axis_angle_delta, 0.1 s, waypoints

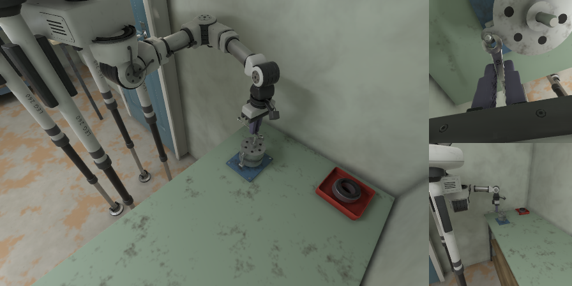R 652 150 108, 1 1 -100, -49 -87 -1, 12. Base. Camera 751 -406 624, -29 61 -74, 90 44 1

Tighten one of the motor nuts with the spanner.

position: 0.6 -0.2 0.0; gripper: 0.0
base: 0.0 0.0 0.0
